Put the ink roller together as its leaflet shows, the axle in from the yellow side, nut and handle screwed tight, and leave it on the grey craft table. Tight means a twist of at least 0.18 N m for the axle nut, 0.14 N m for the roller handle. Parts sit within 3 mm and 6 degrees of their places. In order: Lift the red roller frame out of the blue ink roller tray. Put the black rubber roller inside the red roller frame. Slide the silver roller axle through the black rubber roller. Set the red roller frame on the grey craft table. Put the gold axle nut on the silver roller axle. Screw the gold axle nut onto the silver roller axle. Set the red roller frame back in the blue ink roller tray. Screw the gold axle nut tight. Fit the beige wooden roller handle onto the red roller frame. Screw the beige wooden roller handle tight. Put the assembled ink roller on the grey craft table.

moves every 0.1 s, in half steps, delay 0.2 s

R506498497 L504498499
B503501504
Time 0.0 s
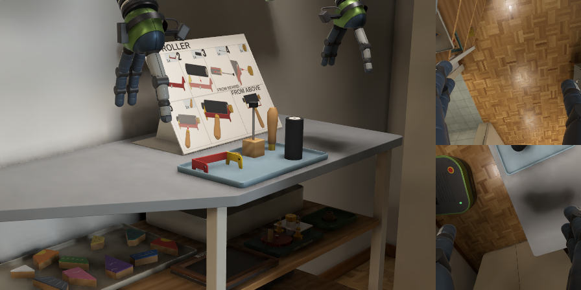C514 R579566686500600500449500586126t500425646i512574647m488574647e638484653 L470563537500600500551500414126t500575645i512426647m488426647e548504552

B512503515
R502498500 B524507530
B534511544
B541513553
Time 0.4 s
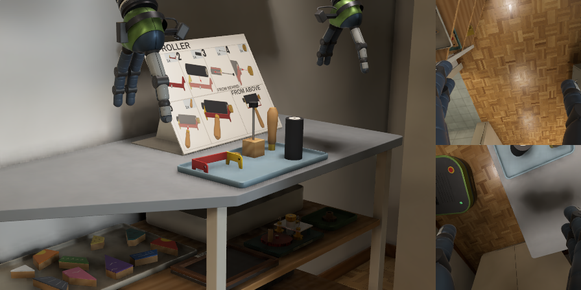C514 R568565685500600500444500583126t500425646i512574647m488574647e630484656 L468562529500600500556500417126t500575645i512426647m488426647e544504550

B545514557
B545515557
B541514552
B534511544
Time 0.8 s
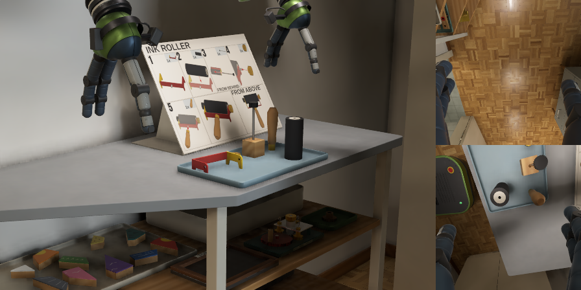C514 R532566681501600500431501572126t500425646i512574647m488574647e600483661 L459563511501600500569499428126t500575645i512426647m488426647e533504543

B523507531
B511503516
hold
hold
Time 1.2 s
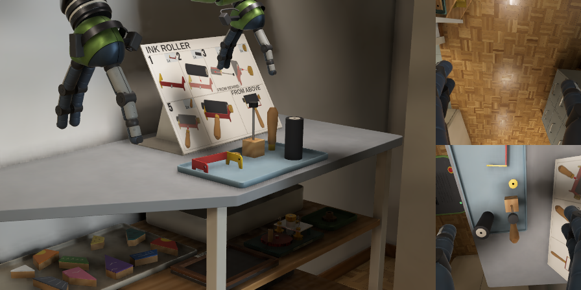C514 R517566676501600500425500567126t500425646i512574647m488574647e584485662 L457563500501600500575500433126t500575645i512426647m488426647e528505538

hold
hold
hold
hold
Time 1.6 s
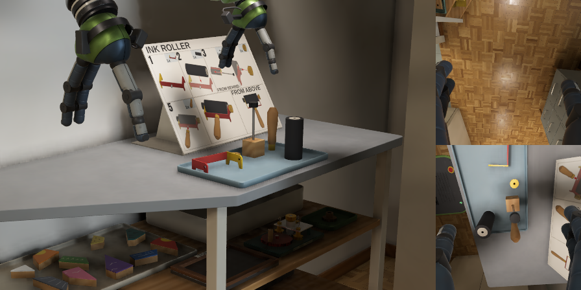C514 R519566676500600500426500567126t500425646i512574647m488574647e584484662 L459562501500600500574500433126t500575645i512426647m488426647e528504538

L502498500
hold
hold
hold
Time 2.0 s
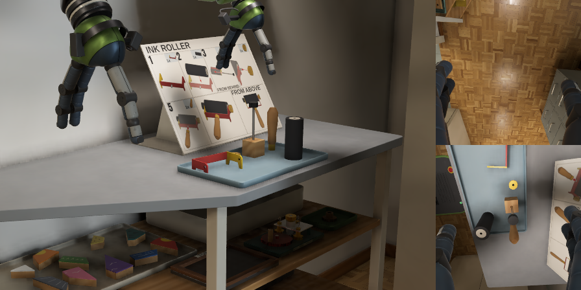C514 R517566676500600500426500567126t500425646i512574647m488574647e584484662 L458563501500600500574500433126t500575645i512426647m488426647e528504538

hold
R494502503501504508500t500501500i500499500m500499500 L492500503499506504500t500498500i500502500m500502500
R483506507505508515500t500510500i500490500m500490500 L486502513496514509500t500495500i500505500m500505500
R474508511507512525500t500512500i500488500m500488500 L491504540496526511500t500495500i500505500m500505500
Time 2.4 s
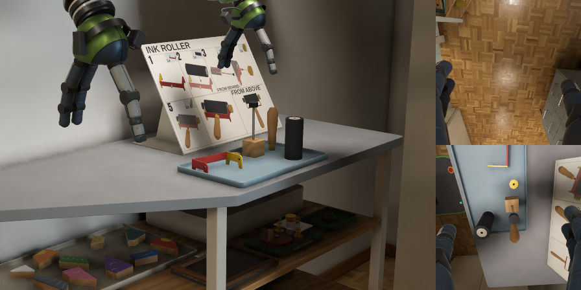C514 R517566676498600500426498568126t500426646i512573647m488573647e584484662 L457563501499600500573501432126t500574646i512427647m488427647e528504538

R474508513506516533500t500511499i500489499m500489499 L505506572496534509500i500502500m500502500
R492506512503522538500t500510499i500490499m500490499 L518506602497538507500t500493502i500505501m500505501
R518504507497526537500t500511500i500489500m500489500 L528506619498540502500t500499500i500501500m500501500
R551502499490530534500t500512500i500488500m500488500 L533506626500540500500t500494501i500505501m500505501
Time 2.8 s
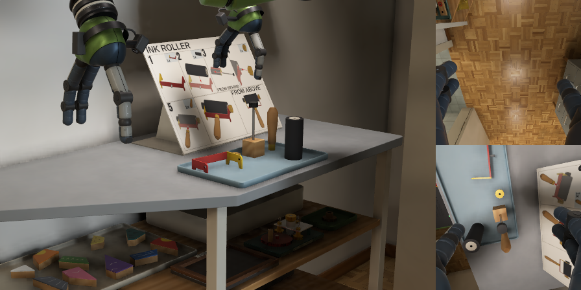C514 R512568678479598505436483575100t500441645i512558646m488558646e592494661 L457564514494600498558502418118t500567646i512433647m488433647e535510545

R580502492485530531500t500512500i500488500m500488500 L535508628500540498500t500502499i500499499m500499499
R607508483481528528500t500512500i500488500m500488500 L537510625500538498500
R622512476480524524500t500503500i500498500m500498500 L537510625500538498500t500503499
R613516476480524524500t500511500i500492500m500492500 L537510625502538498500i500499500m500499500
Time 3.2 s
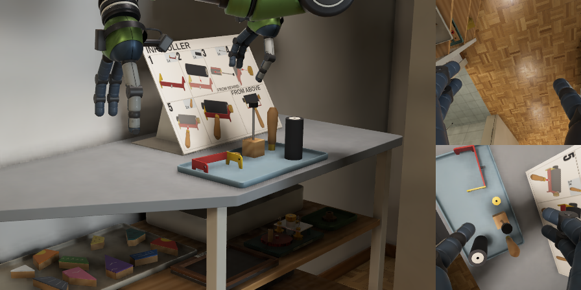C514 R523568677464593502452479585074t500454645i512545646m488545646e615512657 L462566534494600498539501408117t500567646i512433647m488433647e545516554

R594518479485526527500t500501500i500499500m500499500 L537510625502538498500
R573516487487528531500t500510499i500492500m500492500 L539510625501538496500
R561516491490530532500t500501500i500498500m500498500 L541510625499538496500
R558514494490530534500t500508499i500494499m500494499 L541508625501538496500
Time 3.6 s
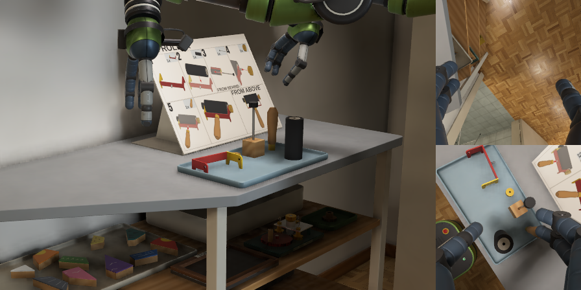C514 R540571673449586500470482594064t500460645i512540647m488540647e639522648 L469568557496600500516500401119t500568646i512432647m488432647e553519561

R556514494492530536500t500497500i500501500m500501500 L543508624501536496500
R556514494492530536500 L543508624501536496500
R555514492492532536500 L545510624499536496500
R555514492492532534500 L543510624499538496500
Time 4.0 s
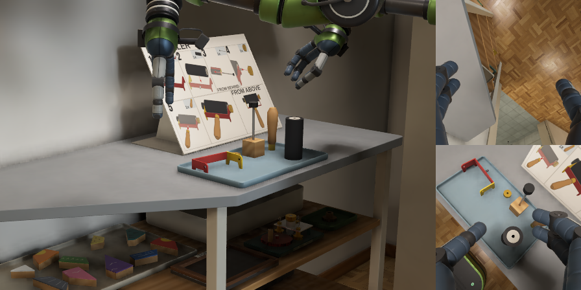C514 R550573673433574507491483598059t500462645i512538646m488538646e657524638 L476570579498600500494500400119t500568646i512432647m488432647e558520566

R555514492492530534500 L539510625502540498500
R554514492492530536500 L533510626502542498500
R554514492492530536500 L531510627502542500500
R549514491492528534500 L533510626502542500500
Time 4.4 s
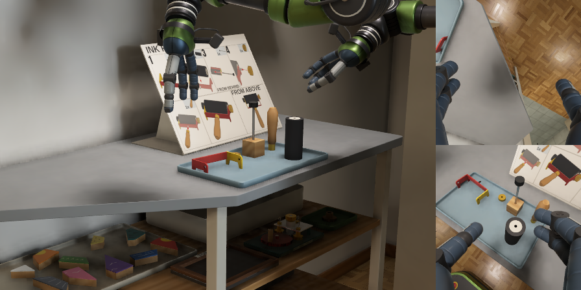C514 R560576672420557518516490598062t500460645i512539647m488539647e671523627 L483572604500600499466499406119t500568646i512432647m488432647e560520571

R546514494493526530500 L533510626502542500500
R537510493494522523500 L533510626502542500500
R528508495497516517500 L531510627502542500500
R516504497498510511500 L531510618502540500500
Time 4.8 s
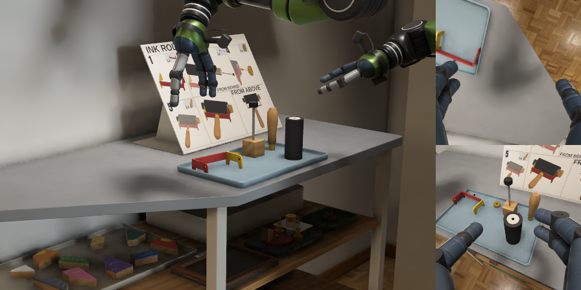C514 R566578671415545528530498595062t500460645i512539647m488539647e679520619 L488574624500600499446499416119t500568646i512432647m488432647e559518579

L527508607502536500500
L521506584502528500500
L517504560502520500500
L510502533
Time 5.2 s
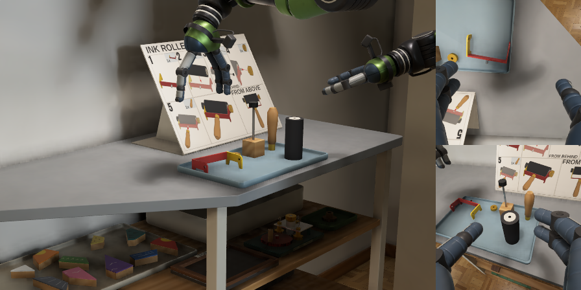C514 R568578671414541531535500594062t500460645i512539647m488539647e680519617 L493576646500600499427500431119t500568646i512432647m488432647e558515589

hold
L502498502
R502498498
hold
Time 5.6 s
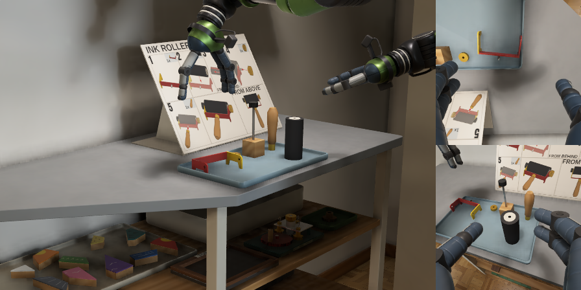C514 R568578671414541531535500594062t500460645i512539647m488539647e680519617 L494576649500600500425500434119t500568646i512432647m488432647e558514591

hold
hold
R502498498 L502498498
L501498496
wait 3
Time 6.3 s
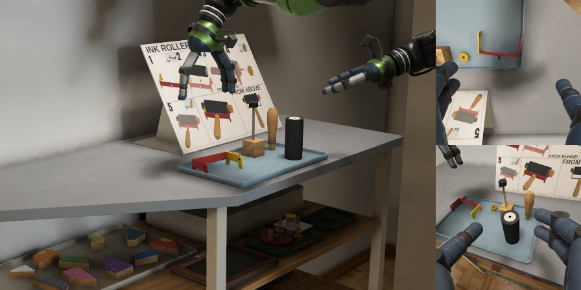C514 R568578671414541531535500594062t500460645i512539647m488539647e680519617 L494576648500600500425500434119t500568646i512432647m488432647e558514590

R502500498
R502508498e498510500 L502506500e500508502
R502522498e498524500 L502522500e500524502
R502542498e498542500 L502540498e500540502
R502556500e496552503 L502556498e500548502
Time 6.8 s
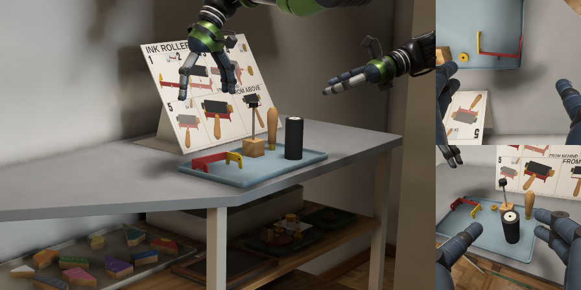C514 R568581671414541531534500594062t500460645i512539647m488539647e680520617 L494579648500600500425500434119t500568646i512432647m488432647e558515590

R502560500e494554503 L500560498e500550502
R500556500e496552503 L500556500e500550502
R500550498e498552502 L502550500e500550502
R502550498e498552502 L502550498e500550500
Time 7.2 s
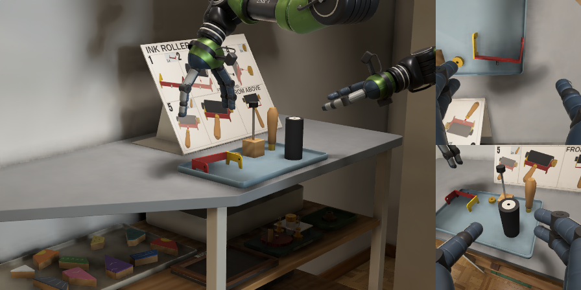C514 R568591671414541531534500594062t500460645i512539647m488539647e680529617 L494589648500600500425500434119t500568646i512432647m488432647e558524591

R502548498e500550500 L502550498e500550500
R502542498e502550498 L502540498e500550500
R502526498e504538497 L502524498e500540500
hold
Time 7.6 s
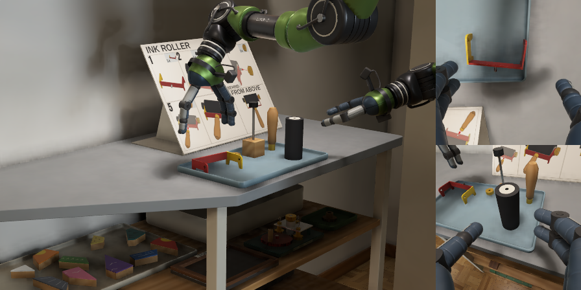C514 R568600671414541531535500594062t500460645i512539647m488539647e680538617 L494597648500600500425500434119t500568646i512432647m488432647e558533591

hold
hold
hold
hold
R483508507 L510514508500502502500
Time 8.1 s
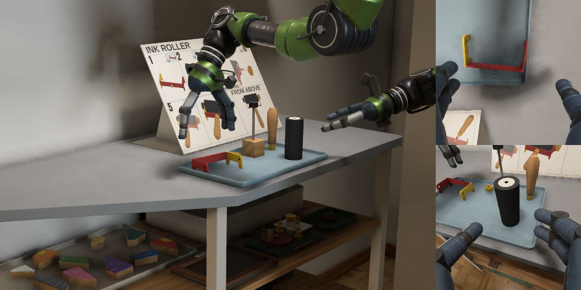C514 R569600670414541531534500594062t500460645i512539647m488539647e681541617 L494598648500600500425500433119t500568646i512432647m488432647e558536590

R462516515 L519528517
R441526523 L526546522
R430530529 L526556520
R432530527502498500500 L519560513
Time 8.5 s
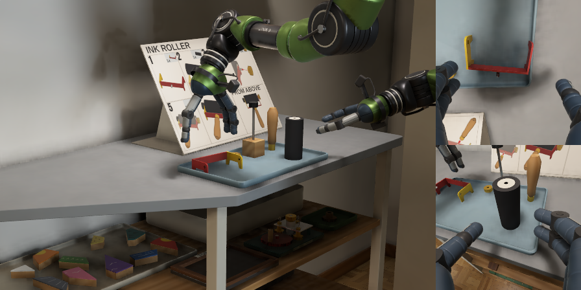C514 R561603673414541531535500594062t500460645i512539647m488539647e677543622 L497603651500600500425500434119t500568646i512432647m488432647e559536592

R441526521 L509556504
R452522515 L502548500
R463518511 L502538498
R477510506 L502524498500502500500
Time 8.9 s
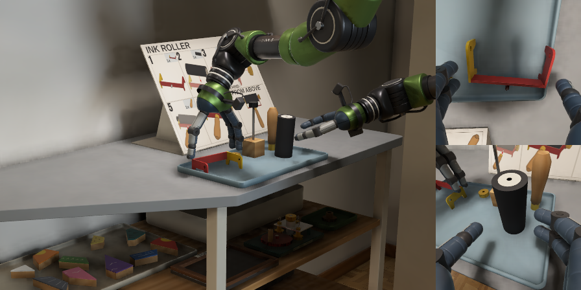C514 R552608677414541531534500594062t500460645i512539647m488539647e667545630 L498613653500600500425500434119t500568646i512432647m488432647e558534594

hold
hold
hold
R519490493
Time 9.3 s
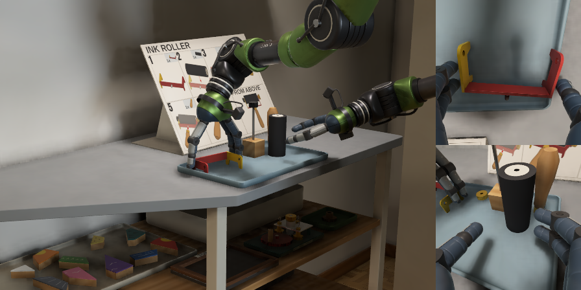C514 R549609678414541531534500594062t500460645i512539647m488539647e665546633 L499616652500600500424500435119t500568646i512432647m488432647e558534595

R536482487500502500500
R545476482500508500500 L502498498
R538474483500516500500
R510482490500526500500
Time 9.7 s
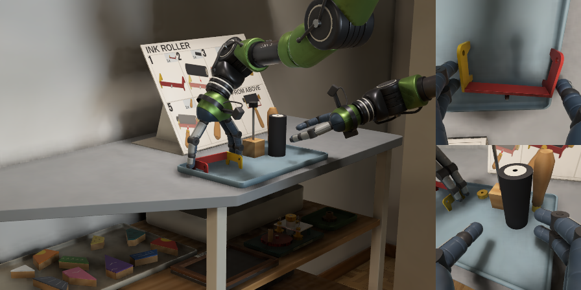C514 R554606676415541533536500593062t500460645i512539647m488539647e669545629 L499616652500600500424500435119t500568646i512432647m488432647e558534595

R484490499500534500500
R464496504500540500500
R457498508500540500500
R455502512500538502500
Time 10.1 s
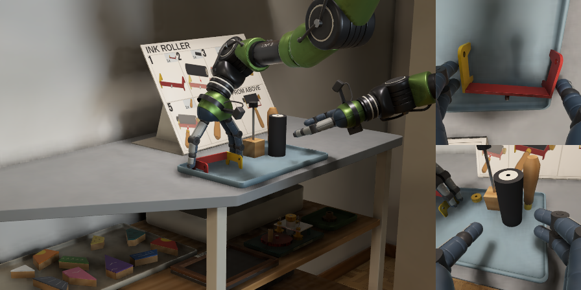C514 R551605677424541550555500584062t500460645i512539647m488539647e674544629 L499616652500600500424500435119t500568646i512432647m488432647e558534595

R456506518500532502500
R460514524500522500500
R461518529
R465520531
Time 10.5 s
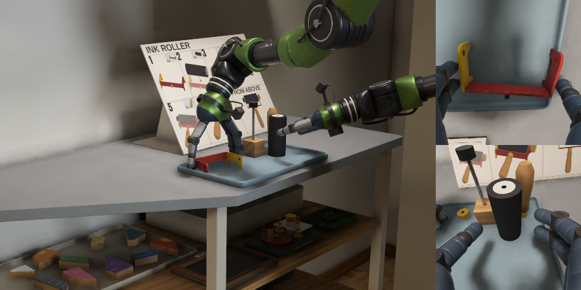C514 R545606680433541562568500573062t500460645i512539647m488539647e668546635 L499616652500600500424500435119t500568646i512432647m488432647e558534595

R472518527
R483510517
hold
hold
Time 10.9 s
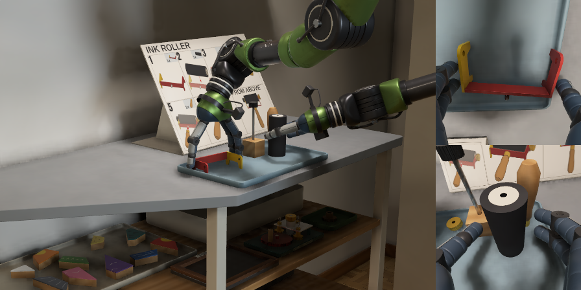C514 R539609685434541563569500572062t500460645i512539647m488539647e660546637 L499616652500600500424500435119t500568646i512432647m488432647e558534595

hold
Rt500504500i500496500m500496500 Lt500496500i500504500m500504500
Rt500505500i500495500m500495500 Lt500495500i500505500m500505500
Rt500505500i500495500m500495500 Lt500495500
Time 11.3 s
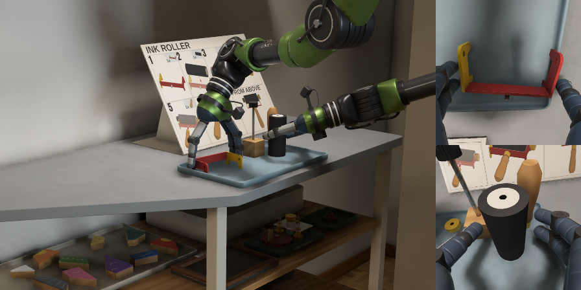C514 R539609685434541563569500572061t500460645i512539647m488539647e660546637 L499616652500600500424500435117t500568646i512433647m488433647e558534595

Rt500505500i500495500m500495500 Lt500495500i500504500m500504500
Rt500505500i500495500m500495500 Lt500495500i500504500m500504500
Rt500505500i500495500m500495500 Lt500501500i500504500m500504500
Rt500505500i500495500m500495500 Lt500496501i500502501
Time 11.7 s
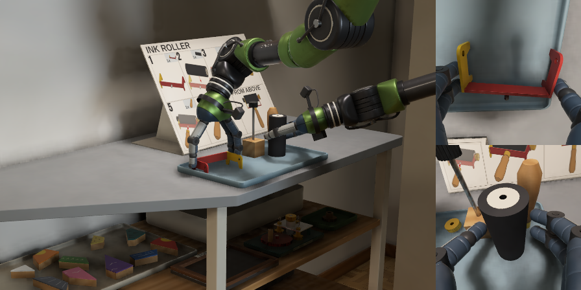C514 R539609685434541563569500572049t500467645i512533647m488533647e660546637 L499616652500600500424500435106t500562646i512439647m488439647e558534595

Rt500504500i500495500m500495500 Lt500485502i500510502m500509502
Rt500499500i500495500m500495500 Lt500474501i500517502m500516502
Rt500499500i500495500m500498500 Lt500472500i500520501m500520502
Rt500501500i500499500 Li500522501m500522501
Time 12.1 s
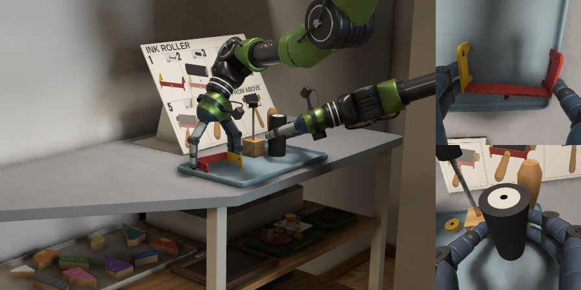C514 R539609685434541563569500572041t500470645i512527647m488528647e660546637 L499616652500600500424500435103t500559646i512439647m488439647e558534595

Rt500511497i500494498m500493498 Li500523501m500523501
Rt500520494i500488496m500486496
Rt500525491i500482494m500481494
Rt500523492 L502494498
R502492498 L502474498502498500500
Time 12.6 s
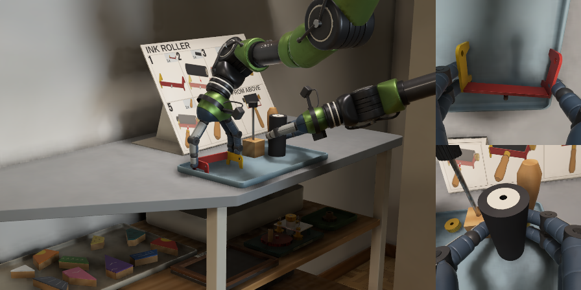C514 R539609685434541563569500572037t500472644i512526646m488527646e660546637 L499616652500600500424500435102t500559646i512440647m488440647e558534595

R502482500t500522493i500482494m500481494 L502454498504498497500
R502472498 L504450497512498490500
R501464496 L505458495523496480500
R499464486500498500500 L505470493530496474500
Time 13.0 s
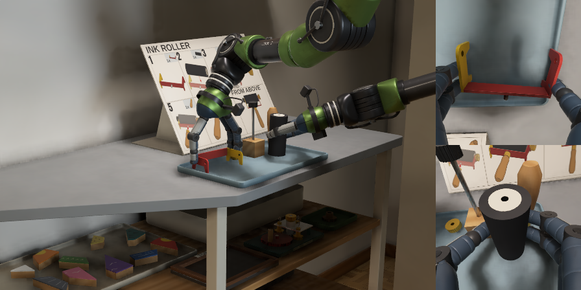C514 R539608685434541563569500572037t500472644i512526646m488527646e661546637 L499611652501600501425501434102t500559646i512440647m488440647e559535592

R495466474500494500500 L505480493534494472500
R493474461500492502500 L505484493533494470500
R491482451500488502500 L507486493533494470500
R490488445500488500500 L507486493535494469500
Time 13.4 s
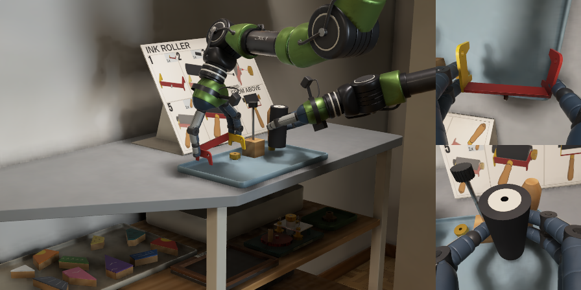C514 R538602683433541562568500573037t500472644i512526646m488527646e664546636 L500606652516597519429525434102t500559646i512440647m488440647e558538586

R490488443500486500500 L509488492535494469500
R489488441500486500500 L507488493535494469500
R490488443500486500500 L507486495535494471500
R489488441500488500500 L507486495534494472500
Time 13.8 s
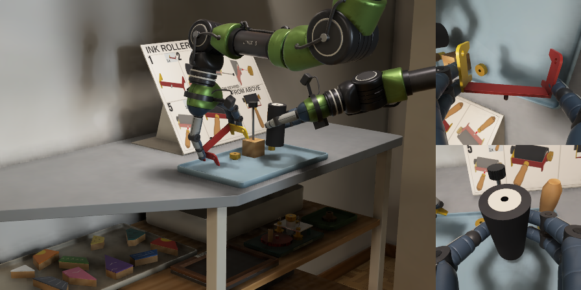C514 R536600673429541557562500578037t500472644i512526646m488527646e666546636 L501604651532586540438551440102t500559646i512440647m488440647e557539580

R490488443500488502500 L509488492534494472500
R490488443500486502500 L507488493533496470500
R490488443500486500500 L507490495535494469500
R490488443500486500500 L507488495535494469500
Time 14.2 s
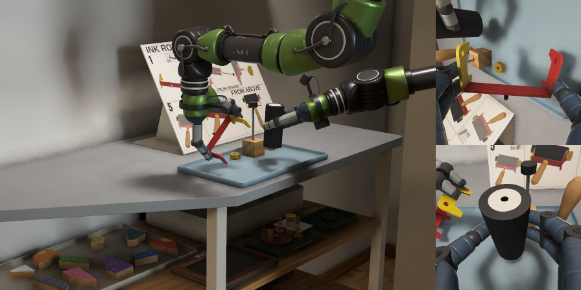C514 R534598661424541550555500583037t500472644i512526646m488527646e667546637 L503601651546566559453575453102t500559645i512440647m488440647e555540576

R490488443500486500500 L509490494535494471500
R490488443500486500500 L509488494534494472500
R490488443500486500500 L509490494534494472500
R490490445500488500500 L509490494533494470500
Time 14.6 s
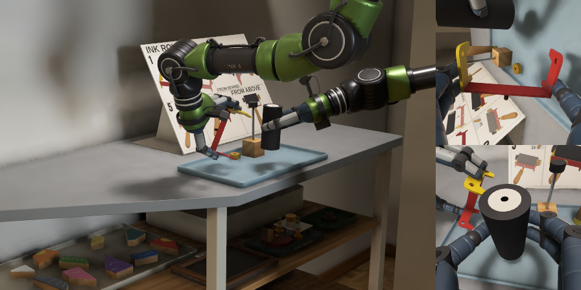C514 R532597652420541545549500587037t500472644i512526646m488527646e666546638 L504600651553545571468589467102t500559645i512440647m488440647e553539574

R491490449500488500500 L509490496533494470500
R488490457500490500500 L508490497532494472500
R486492468500492500500 L508490497530494476500
R483494483498494502500 L508492497523496482500
